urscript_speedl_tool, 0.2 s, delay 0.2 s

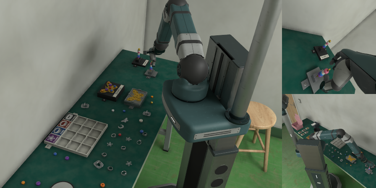R 126 1003 1651, -1 100 6, -13 -6 99, 23, tips 16 20 106, 16 74 108, 7 43 74. Base. Camera 1083, 4 60 80, 100 -6 0

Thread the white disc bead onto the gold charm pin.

speedl(in_tool([0.114, -0.153, -0.082, 0.02, -0.02, -0.16]), a=5)
rq_move(194)
set_thumb([0.000, 0.000, 0.000])
set_index([0.000, 0.000, 0.000])
set_middle([0.000, 0.000, 0.000])
set_base([0.000, 0.000, 0.00])
